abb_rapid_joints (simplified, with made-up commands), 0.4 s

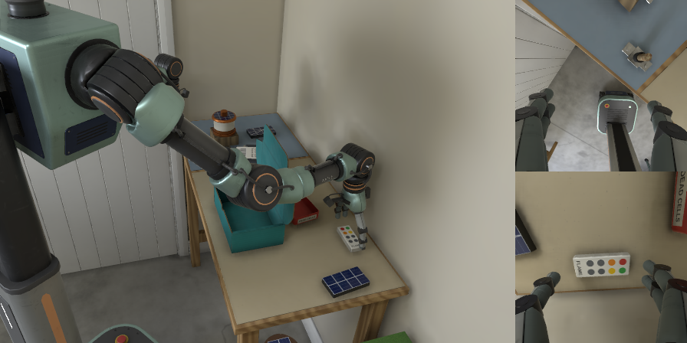R joints 31 27 54 20 -82 -68, 567 -499 50, 10 -8 -99, 60 80 0, 116, tips 0 -67 146, 12 66 147, -12 66 147. L joints 26 -6 84 -6 -110 91, 546 198 120, 0 0 -100, 0 -100 0, 126, tips 0 75 145, 12 -74 147, -12 -74 147. Torso joints 824. Base. Camera -327 -809 836, 67 49 -56, 61 -79 4
T_ROB_R: MoveAbsJ [30.7,27.3,54.4,20.4,-81.6,-68.3], v10, fine, tool0;
T_ROB_R: g_MoveTo 116.0;
T_ROB_R: Set_thumb [0.0,-67.2,145.5];
T_ROB_R: Set_index [11.5,66.0,146.6];
T_ROB_R: Set_middle [-11.5,66.0,146.6];
T_ROB_L: MoveAbsJ [25.9,-5.8,83.7,-5.5,-109.6,90.7], v10, fine, tool0;
T_ROB_L: g_MoveTo 126.1;
T_ROB_L: Set_thumb [0.0,75.2,145.4];
T_ROB_L: Set_index [11.5,-74.1,146.5];
T_ROB_L: Set_middle [-11.5,-74.1,146.5];
Set_torso [823.9];
Set_base [0.0,0.0,0.0];

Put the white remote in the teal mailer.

T_ROB_R: MoveAbsJ [31.7,26.3,49.0,20.0,-77.0,-70.2], v60, fine, tool0;
T_ROB_R: g_MoveTo 116.3;
T_ROB_R: Set_thumb [0.0,-67.2,145.9];
T_ROB_R: Set_index [11.5,66.3,146.5];
T_ROB_R: Set_middle [-11.5,66.3,146.5];
Set_base [0.0,0.1,0.0];
